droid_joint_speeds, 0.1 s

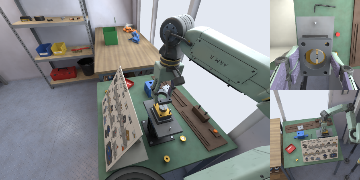R joints 82 108 -62 118 -60 104 -150, 573 -114 259, 1 -1 -100, 24 -97 1, 55. Torso joints 609. Base. Head 0 42. Camera 240 0 586, 74 0 -67, 0 -100 0

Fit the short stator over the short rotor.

[0.17, -0.09, 0.00, 0.23, -0.02, -0.06, 0.02, 0.62, -0.002, 0.000, 0.000, 0.00, 0.00, 0.00]
